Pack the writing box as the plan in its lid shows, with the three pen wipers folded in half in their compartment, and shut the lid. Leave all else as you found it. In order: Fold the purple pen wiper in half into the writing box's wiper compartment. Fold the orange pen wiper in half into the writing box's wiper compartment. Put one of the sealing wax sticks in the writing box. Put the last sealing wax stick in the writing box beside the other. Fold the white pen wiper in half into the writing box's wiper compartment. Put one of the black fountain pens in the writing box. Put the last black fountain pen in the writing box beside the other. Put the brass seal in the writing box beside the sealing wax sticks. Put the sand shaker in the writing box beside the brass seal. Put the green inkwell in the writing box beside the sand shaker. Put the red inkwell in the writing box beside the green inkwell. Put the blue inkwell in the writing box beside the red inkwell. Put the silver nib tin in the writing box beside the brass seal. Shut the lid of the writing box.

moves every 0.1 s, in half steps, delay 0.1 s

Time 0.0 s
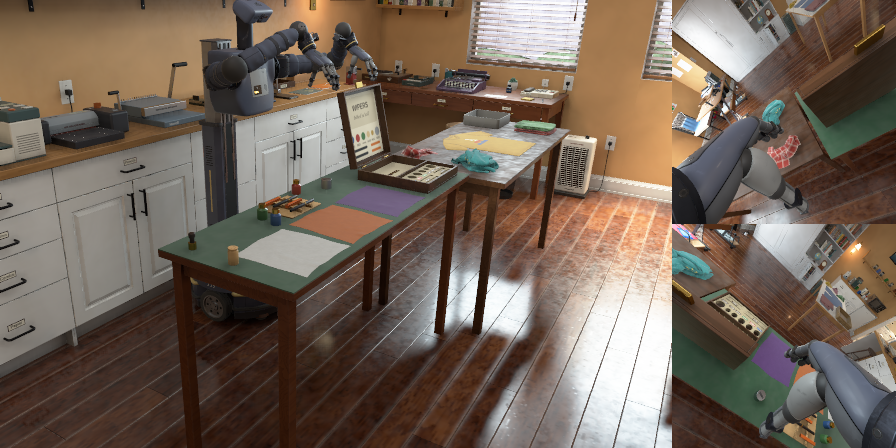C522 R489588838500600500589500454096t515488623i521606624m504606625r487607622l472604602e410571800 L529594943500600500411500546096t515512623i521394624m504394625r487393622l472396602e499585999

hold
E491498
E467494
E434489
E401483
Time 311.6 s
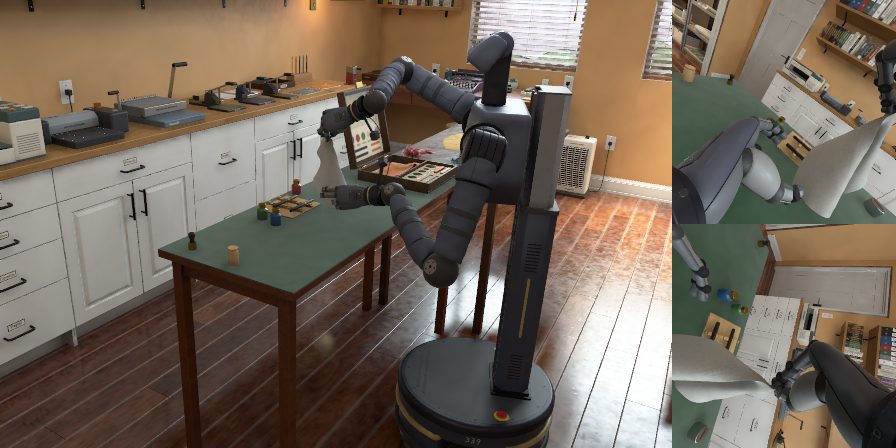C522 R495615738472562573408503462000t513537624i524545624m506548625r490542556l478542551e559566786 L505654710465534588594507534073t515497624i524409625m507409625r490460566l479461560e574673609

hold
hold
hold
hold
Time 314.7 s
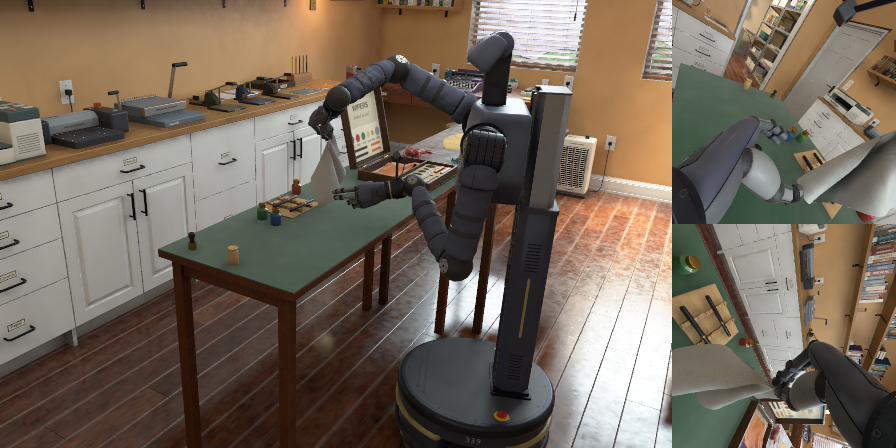C522 R495616743535574558414500552000t513538624i523547625m507548626r490542556l478542551e551563762 L512654713429532562566502575071t515496624i524410625m506410625r490460566l479461560e591681640

R499498506496522503500e500494482 L510498518502484500500e494498538
R501498504496520503500 L508498517502486500500e488496533
R501500504496518503500i495486493 L506500517502488500500e487496527
R499500504498514500500 L505500513502492500500e485496517
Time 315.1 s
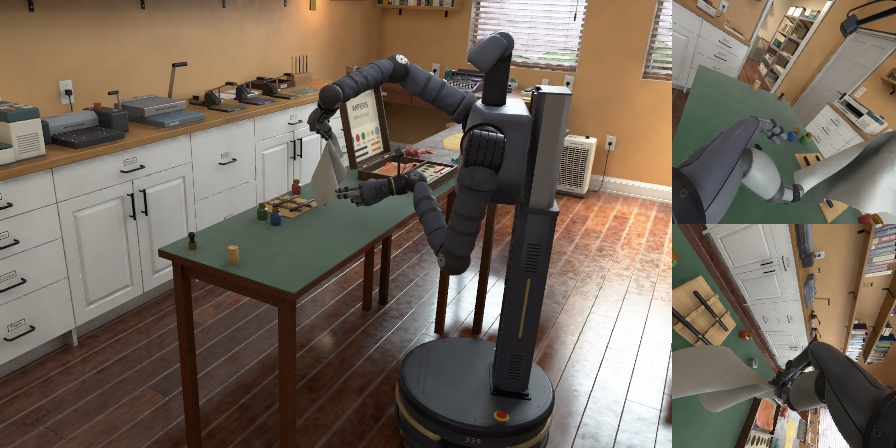C522 R495616744542576550424500565000t514538624i524547625m507548626r490542556l478542551e550563759 L513654717422531555558501582071t515496624i524410625m507410625r490460566l479461560e589680647

R500500502500508500500 L504500507e483496508
R500500500500504500500 L500500502500498500500e488498502
L500500500e494498501
hold
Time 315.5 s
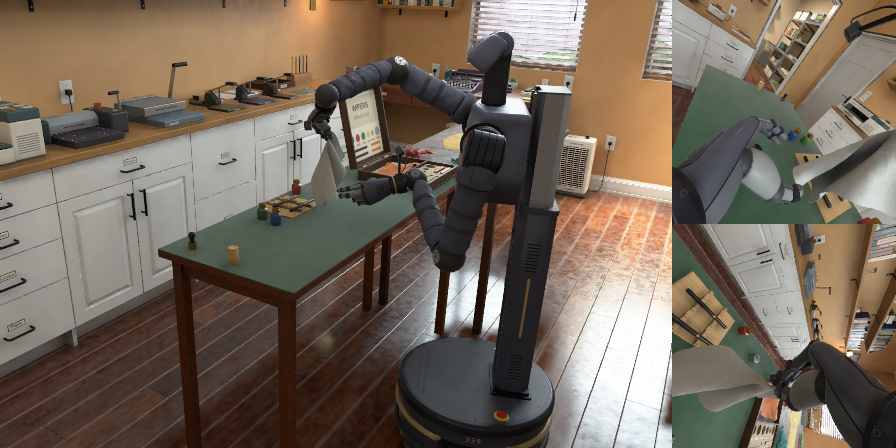C522 R495616744545576547427500569000t514538624i524547625m507548626r490542556l478542551e550563758 L514654718421531552555500583071t515496624i524410625m507410625r490460566l479461560e587680648

hold
hold
hold
hold
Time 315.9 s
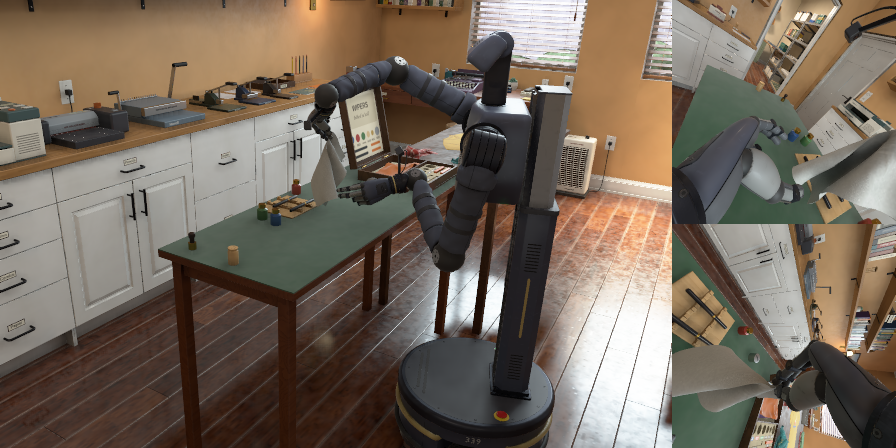C522 R495616744545576547427500569000t514538624i524547625m507548626r490542556l478542551e550563758 L514654718421531552555500583071t515496624i524410625m507410625r490460566l479461560e587680648

hold
hold
hold
hold
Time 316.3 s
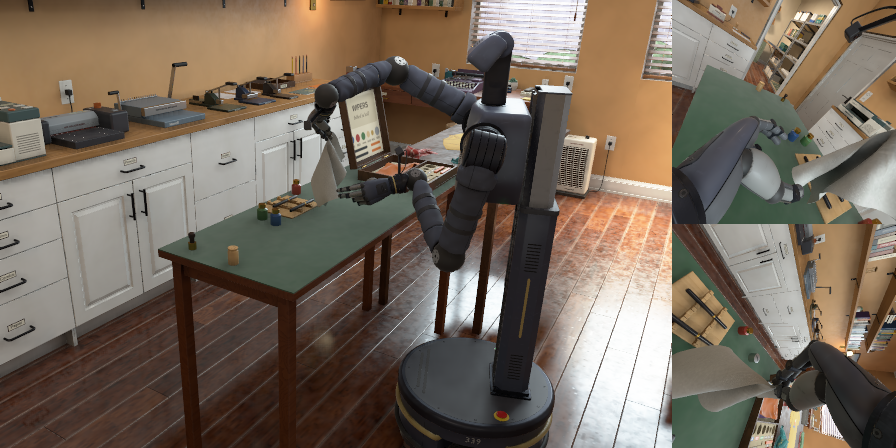C522 R495616744545576547427500569000t514538624i524547625m507548626r490542556l478542551e550563758 L514654718421531552555500583071t515496624i524410625m507410625r490460566l479461560e587680648

hold
hold
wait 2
R504498499500502500500 L502498500e494500499
R508496498500504500500 L506498499500498502500t500498500i500502500m500501500e487498497
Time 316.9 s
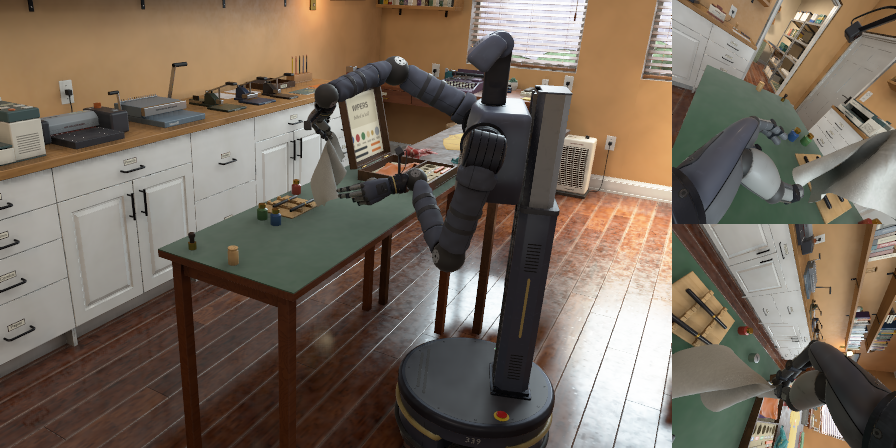C522 R495616744545576547427500569000t514538624i524547625m507548626r490542556l478542551e550563758 L514654718421531552555500583071t515496624i524410625m507410625r490460566l479461560e586680648

R513494495500506500500 L510496498499496504500t500499500i500501500e483498495
R517492492500508500500e507486492 L514496499496494509500t500499500i500501500e483496495
R523492491500512500500e509476486 L518494498496492511500e485496497
R527490490500514500500e513474483 L520496498496492511500t500499500m500501500e487498499
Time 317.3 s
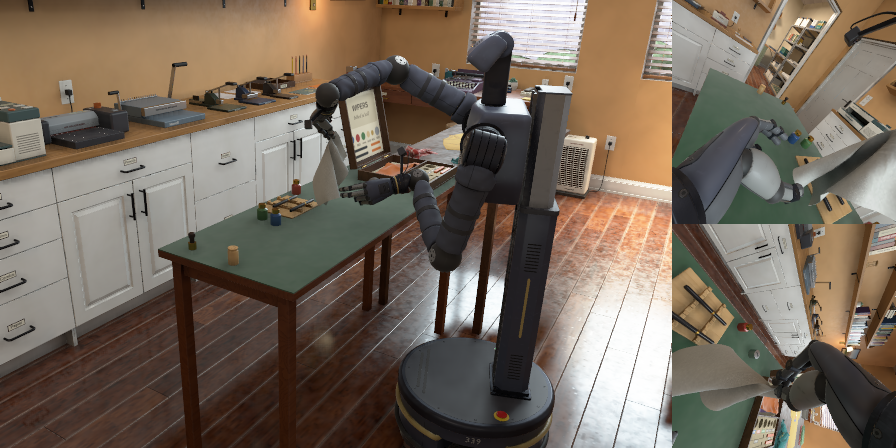C522 R498615743547576544431500572000t514538624i524547625m507548626r490542556l478542551e551560757 L516653718417528549552504585069t515495624i524411625m506411625r490460566l479461560e583679647

R529490490500514500500e510480488 L520494498496492511500e494500501
R527488490500514500500e510482490 L520494498494492511500t500499500i500501500
R527488490500516500500e511478485 L520494498494492511500
R527490490500516500500e513476483 L522494497494492511500t500498500i500502500m500501500
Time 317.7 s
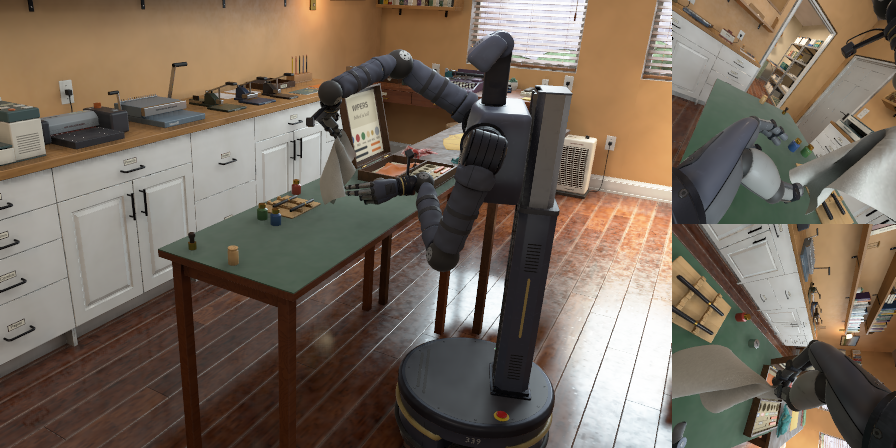C522 R504613741551576539439500579000t514538624i524547625m507548626r490542556l478542551e553556754 L520652717413523543546512588068t515495624i524412625m506412625r490460566l479461560e583679648

R527488490500514500500e515476483 L522494497494492511500t500499500i500501500e496498503
R527488490500514500500e515478485 L520494498494492511500t500499500i500501500e486498503
R527490490500514500500e515478485 L520494498494492511500e482496502
R527490490500514500500e515478483 L520494498494494509500m500501500e484496503
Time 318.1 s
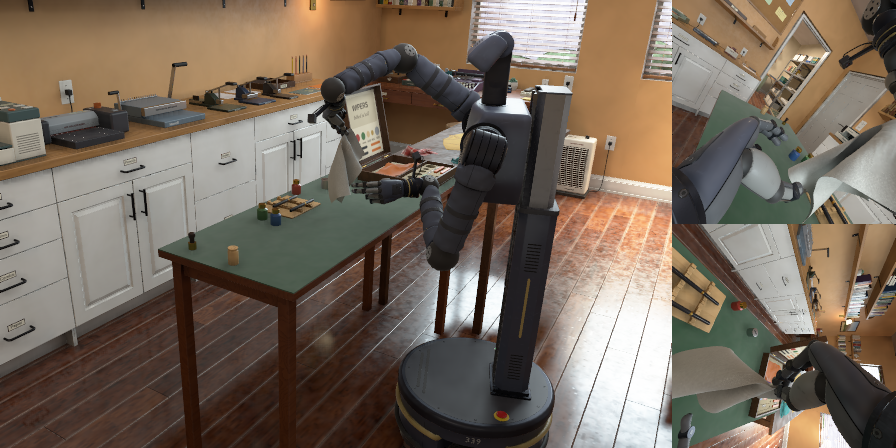C522 R510610738555577533448500585000t514538624i524547625m507548626r490542556l478542551e556551751 L525650716409517537540519590066t515494624i524413625m506412625r490460566l479461560e581679648

R529488490500514500500e515480485 L520494496494494509500e493498504
R529488490500514500500e515480485 L520494496494492509500t500499500i500501500e497500505
R529490490500514498500e515480485 L520494498494492511500e493496506
R527490490500514498500e515480485 L520494498492494512500t500499500i500501500e489496504
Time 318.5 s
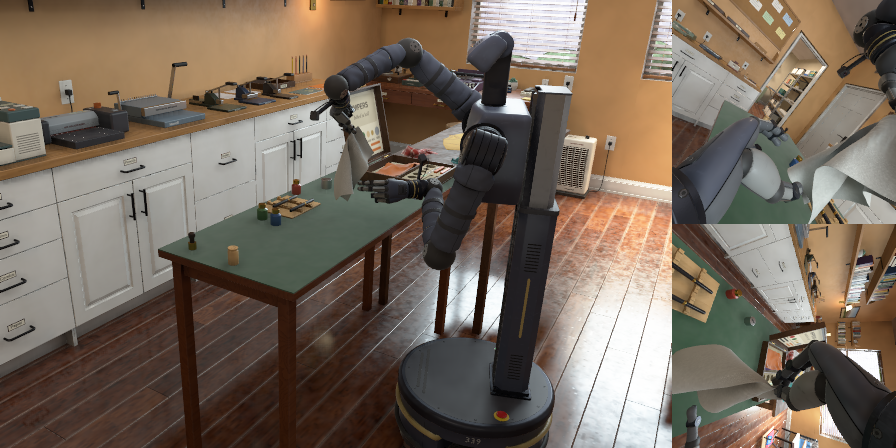C522 R517608736558577528457500590000t514538624i524547625m507548626r490542556l478542551e560546747 L529649715406512531533526591064t515493624i524414625m506413625r490460566l479461560e579678649

R527490490500514500500e515482485 L520496498492494510500m500501500e493498504
R527490490500514500500e518482486 L520496496493494508500t500499500i500501500e499500504
R525488493500514500500e516484487 L518494498493494508500m500501500
R521490494500512500500e512486489 L514494499493494508500
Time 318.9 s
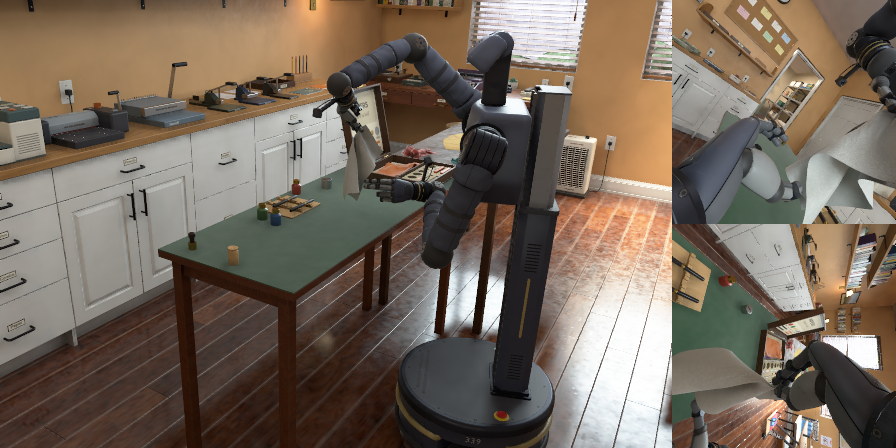C522 R522606734561576522466500594000t514538624i524547625m507548626r490542556l478542551e563542744 L533648714404506527527533590063t515492624i524415625m506414625r490460566l479461560e578678650

R513494495500508500500e509490492 L510498498495496507500
R507498496e505494495 L506500499
R504498499500502500500 L502500500
R502498500
